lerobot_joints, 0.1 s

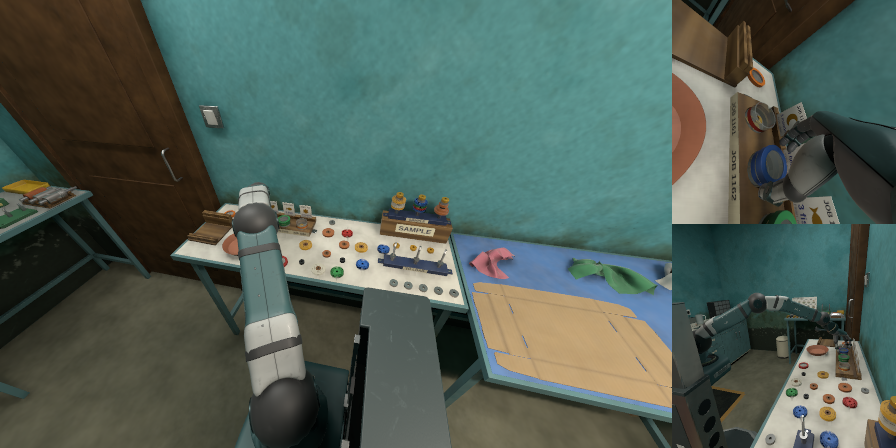R joints 61 56 58 22 -20, 433 -680 864, -12 -22 -97, 70 -71 8, 62, tips 15 8 124, 21 85 125, 4 86 126. Torso joints 534. Base. Head -79 39. Camera -44 89 1497, 14 -76 -63, -98 -19 0
{"j1.pos": 61.4, "j2.pos": 56.5, "j3.pos": 58.0, "j4.pos": 22.3, "j5.pos": -20.0, "grip.pos": 65, "thumb_x.pos": 15.2, "thumb_y.pos": 8.2, "thumb_z.pos": 124.5, "index_x.pos": 21.3, "index_y.pos": 85.0, "index_z.pos": 125.5, "middle_x.pos": 3.8, "middle_y.pos": 85.5, "middle_z.pos": 125.6, "t1.pos": 533.9, "forward.pos": 0.0, "left.pos": 0.0, "turn_left.pos": 0.0, "pan.pos": -79.3, "tilt.pos": 39.3}

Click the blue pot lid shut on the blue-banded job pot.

{"j1.pos": 61.4, "j2.pos": 56.2, "j3.pos": 57.8, "j4.pos": 22.8, "j5.pos": -20.0, "grip.pos": 64, "thumb_x.pos": 14.9, "thumb_y.pos": 7.9, "thumb_z.pos": 124.4, "index_x.pos": 21.4, "index_y.pos": 85.7, "index_z.pos": 125.5, "middle_x.pos": 3.8, "middle_y.pos": 86.1, "middle_z.pos": 125.6, "t1.pos": 533.9, "forward.pos": 0.0, "left.pos": 0.0, "turn_left.pos": 0.0, "pan.pos": -79.3, "tilt.pos": 39.3}
